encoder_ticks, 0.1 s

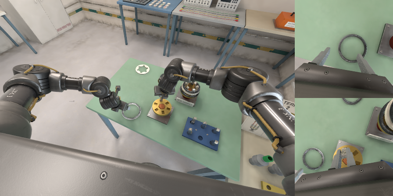R joints 76 2 -97 77 -68 -30 -35, 582 7 147, 35 9 -93, 25 -97 1, 15. L joints 67 41 -101 113 -57 -48 -41, 485 249 95, 41 -1 -91, -18 -98 -7, 84. Torso joints 922. Base. Camera 121 14 757, 56 11 -82, 19 -98 0
2913,2074,950,2924,1272,1707,1654,15,2808,2518,897,3330,1395,1501,1578,84,922,0,0,2048

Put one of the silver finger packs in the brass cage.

2910,2081,950,2929,1282,1708,1644,0,2808,2518,897,3331,1394,1501,1579,84,922,0,0,2048
